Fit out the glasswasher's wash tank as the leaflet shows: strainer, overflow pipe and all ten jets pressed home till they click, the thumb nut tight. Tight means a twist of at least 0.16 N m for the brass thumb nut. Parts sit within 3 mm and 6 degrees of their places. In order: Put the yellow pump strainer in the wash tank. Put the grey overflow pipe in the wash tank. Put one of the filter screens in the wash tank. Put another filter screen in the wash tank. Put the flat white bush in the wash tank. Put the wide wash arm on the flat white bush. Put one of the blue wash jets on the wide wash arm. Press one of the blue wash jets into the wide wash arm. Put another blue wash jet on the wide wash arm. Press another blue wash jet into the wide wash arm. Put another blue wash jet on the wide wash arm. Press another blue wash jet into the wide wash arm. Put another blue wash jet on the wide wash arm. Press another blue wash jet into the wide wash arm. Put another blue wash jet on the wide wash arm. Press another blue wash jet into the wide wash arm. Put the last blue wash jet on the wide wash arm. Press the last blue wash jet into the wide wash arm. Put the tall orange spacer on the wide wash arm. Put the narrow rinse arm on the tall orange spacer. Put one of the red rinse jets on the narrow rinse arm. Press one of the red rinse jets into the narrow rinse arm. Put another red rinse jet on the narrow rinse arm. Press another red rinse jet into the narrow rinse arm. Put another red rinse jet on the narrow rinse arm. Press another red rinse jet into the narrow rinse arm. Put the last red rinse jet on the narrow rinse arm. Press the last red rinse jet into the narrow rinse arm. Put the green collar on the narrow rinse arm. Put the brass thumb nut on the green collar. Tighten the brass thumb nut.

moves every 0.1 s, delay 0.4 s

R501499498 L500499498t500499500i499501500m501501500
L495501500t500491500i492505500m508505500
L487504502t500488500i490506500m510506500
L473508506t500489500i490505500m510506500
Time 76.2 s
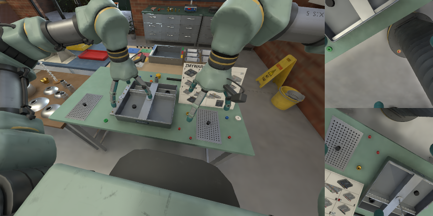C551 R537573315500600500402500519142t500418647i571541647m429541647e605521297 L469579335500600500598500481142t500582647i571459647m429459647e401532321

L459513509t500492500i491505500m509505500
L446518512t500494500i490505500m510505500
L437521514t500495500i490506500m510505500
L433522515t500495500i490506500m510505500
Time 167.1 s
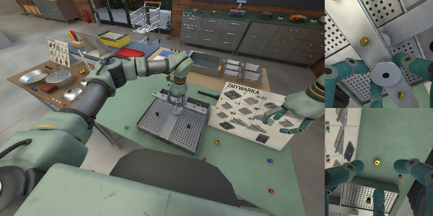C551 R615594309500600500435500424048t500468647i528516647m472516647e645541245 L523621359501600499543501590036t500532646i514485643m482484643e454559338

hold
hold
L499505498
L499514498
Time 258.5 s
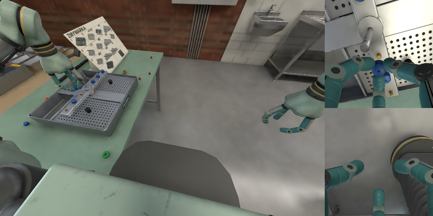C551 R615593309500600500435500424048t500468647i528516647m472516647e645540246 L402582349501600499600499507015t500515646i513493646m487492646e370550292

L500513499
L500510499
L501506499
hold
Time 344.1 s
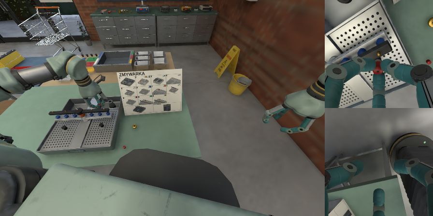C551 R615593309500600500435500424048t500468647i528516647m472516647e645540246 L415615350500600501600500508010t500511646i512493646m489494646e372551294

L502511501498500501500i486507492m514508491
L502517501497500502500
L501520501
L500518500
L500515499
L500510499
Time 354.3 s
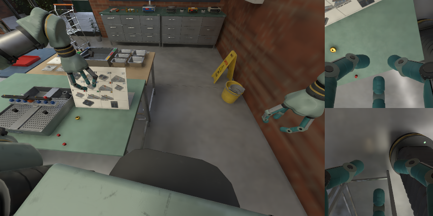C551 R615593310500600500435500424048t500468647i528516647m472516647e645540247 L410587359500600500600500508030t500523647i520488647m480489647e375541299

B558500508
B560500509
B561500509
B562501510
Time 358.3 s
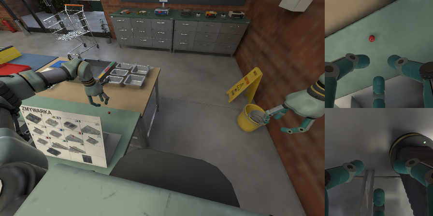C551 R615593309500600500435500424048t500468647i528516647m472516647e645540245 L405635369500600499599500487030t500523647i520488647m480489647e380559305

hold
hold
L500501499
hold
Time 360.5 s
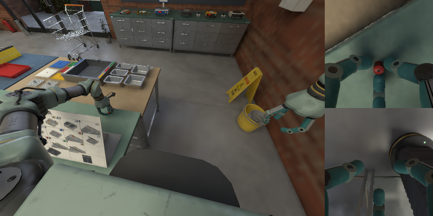C551 R615593309500600500435500424048t500468647i528516647m472516647e645540245 L403661371500600500598500481017t500515647i515492647m485492647e386571309

Lt500490493i486508491m514508491
Lt500488493i484509490m515508490
Li485508491m514507491
Lm514507492
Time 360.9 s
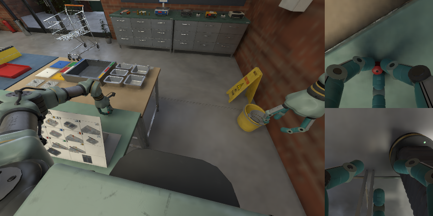C551 R615593309500600500435500424048t500468647i528516647m472516647e645540246 L403661371500600500598500481012t500512647i513493648m487493647e386571310

L500498498
L502490498
L507480499
L519469501
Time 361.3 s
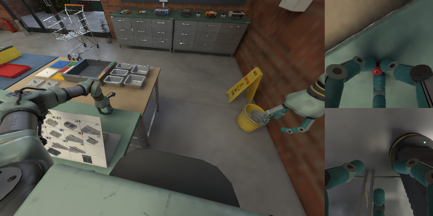C551 R615593309500600500435500424048t500468647i528516647m472516647e645540245 L403661371500600500598500481009t500510646i512494646m488494646e386571309

L533461503
L547457504
L557455505
L562454505
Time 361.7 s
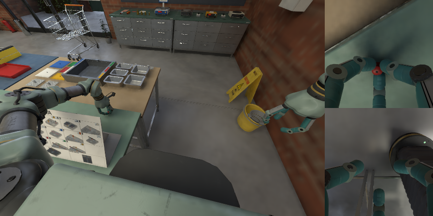C551 R615593309500600500435500424048t500468647i528516647m472516647e645540245 L404658371500600500598500481009t500510646i512494646m488494646e385569309

L564454505
L565454505t500490495m515506492
L565454505
L565453505
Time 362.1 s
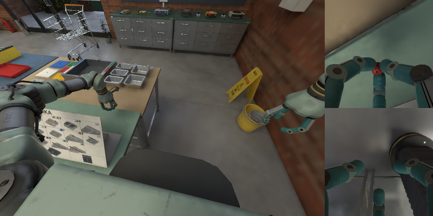C551 R615593309500600500434500424048t500468647i528516647m472516647e645540245 L417646373500600500598500481009t500510646i512494646m488494646e388564313

L564453505
L564453505
L564454505
L564454505
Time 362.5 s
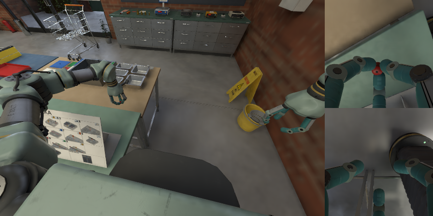C551 R615593309500600500435500424048t500468647i528516647m472516647e645540245 L439631375500600500598500481009t500510646i512494646m488494646e396558320

L564454505i484507491m515506492
L562455505
L559457504
L552462504
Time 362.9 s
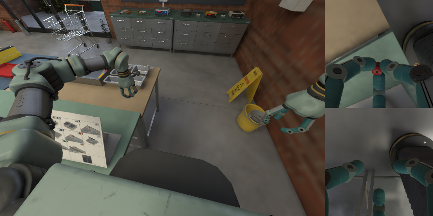C551 R615593309500600500435500424048t500468647i528516647m472516647e645540245 L456619377500600500598500481009t500510646i512494646m488494646e407552328

L544468503
L533475502
L523482501
L513489500
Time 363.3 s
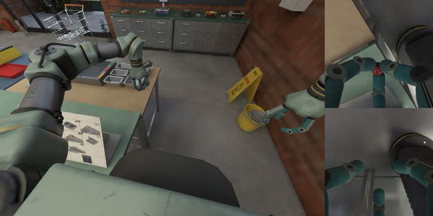C551 R615593309500600500435500424048t500468647i528516647m472516647e645540245 L474606379500600500598500481009t500510646i512493646m488494646e422544334

hold
hold
hold
hold
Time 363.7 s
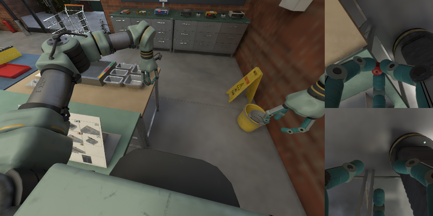C551 R615593309500600500434500424048t500468647i528516647m472516647e645540245 L485599380500600500598500481009t500510646i512493646m488493646e430540335

hold
hold
L497499499
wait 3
Li483507490m515505492
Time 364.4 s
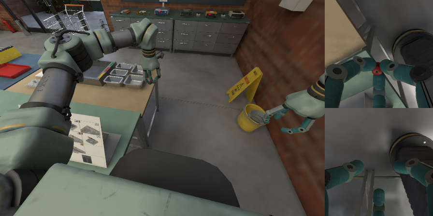C551 R615593309500600500435500424048t500468647i528516647m472516647e645540245 L486598380500600500598500481009t500510646i512493646m488493646e431540335

hold
hold
B497500500
B490500502
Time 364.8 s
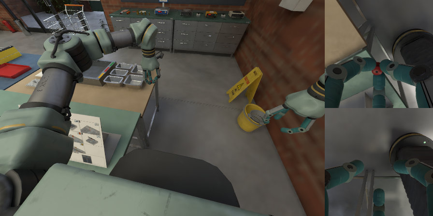C551 R615593309500600500435500424048t500468647i528516647m472516647e645540245 L486598380500600500598500481009t500510646i512493646m488493646e430540335

B478500504
B466499505
L497496493501500500500 B454499506
B444499508
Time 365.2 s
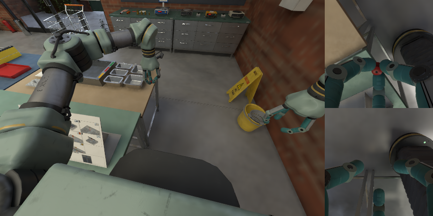C551 R615594308499600500435499424048t500468647i528516647m472516647e645540244 L486598379500600500598500481009t500510646i512493646m488493646e430540335

B436499510
B432498511
L499500500t500491496m516505492 B429498511
B428498511
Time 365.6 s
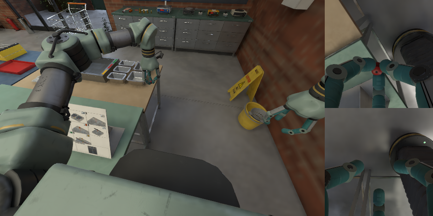C551 R614593307500600500435500424048t500468647i528516647m472516647e645540242 L486598378500600500598500481009t500510646i512493646m488493646e429539333

B429498510
B433498510
B438499509
B446499508
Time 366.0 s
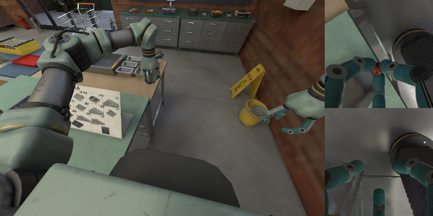C551 R615593309500600500434500424048t500468647i528516647m472516647e646540248 L486598380500600500598500481009t500510646i512493646m488492646e431540339

B456499507
B467499505
B479500503
B491501501
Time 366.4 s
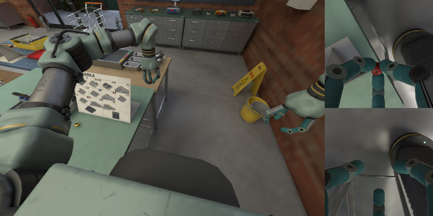C551 R615593310500600500434500424048t500468647i528516647m472516647e646540249 L486597381500600501598500481009t500510646i512493646m488492646e432540340

Li482506490m515507492 B496505501
B493514503
B487526504
B482536506
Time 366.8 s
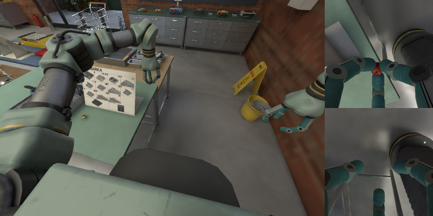C551 R615593310500600500435500424048t500468647i528516647m472516647e645540248 L486598381500600501598500481009t500510646i512493646m488492646e431540337

B477545507
B472552509
B469558509
B468562510
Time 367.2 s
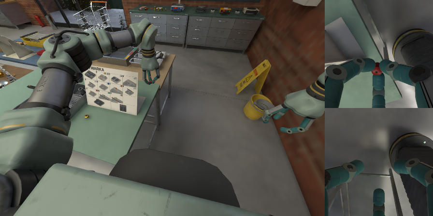C551 R613593308499600500435500424048t500468647i528516647m472516647e645540244 L484598379499600500598501481009t500510646i512492646m488493646e429540335

B467564511
B466564511
Lt500492496m516506491 B466563510
B468560510
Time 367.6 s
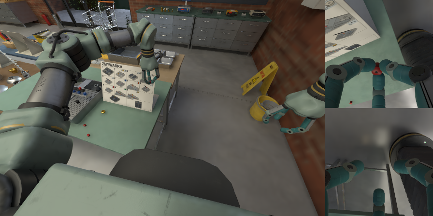C551 R615593309500600500434500424048t500468647i528516647m472516647e648540246 L486598380500600500598500481009t500510646i511492646m488493646e434540337

B471556509
B475549508
B479541506
B484531505
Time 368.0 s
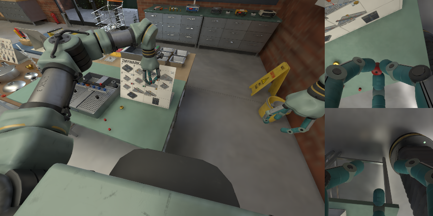C551 R615593309500600500434500424048t500468647i528516647m472516647e649540245 L486598380500600500598500481009t500510646i512492646m488493646e435540337

B489521504
B495510502
B501506501
B507511502
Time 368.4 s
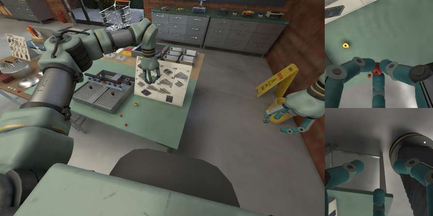C551 R615593309500600500435500424048t500468647i528516647m472516647e647540246 L487598380500600500598500481009t500510646i512492646m488493646e433540336

B512523504
B517534505
B522544507
B526552509
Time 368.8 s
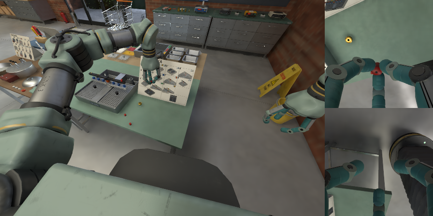C551 R615594310499600500434500425048t500468647i528516647m472516647e644540247 L486598381499600501598501481009t500510646i512492646m488493646e430540337

B529558510
B532562510
B533563510
B533564510
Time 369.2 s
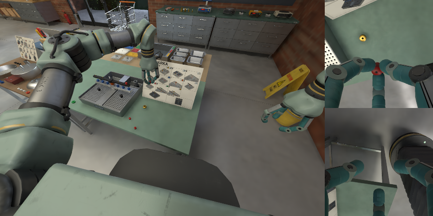C551 R613593310500600500435500424048t500468647i528516647m472516647e643540247 L484598381500600500598500481009t500510646i512492646m488493646e429540336

Lt500493496i483508489m517505491 B531562510
B530559510
B527553510
B524547508
